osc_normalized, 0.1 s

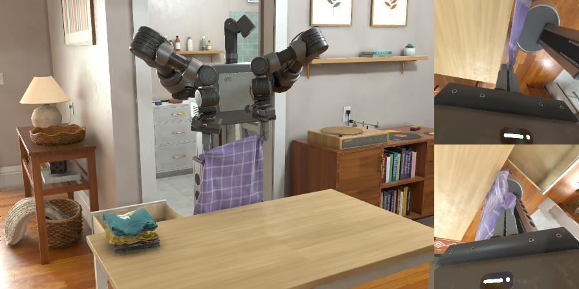R 337 -273 1068, -25 9 -96, -66 -75 10, 2. L 332 5 1084, 0 11 -99, -100 1 0, 2. Base. Camera 1903 -1036 1445, -87 45 -21, 46 89 -1

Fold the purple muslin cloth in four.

[0.064, 0.003, -0.010, -0.008, -0.016, -0.001, 1.00, 0.069, 0.001, -0.007, 0.000, 0.005, 0.014, 1.00, 0.000, 0.000, 0.000]
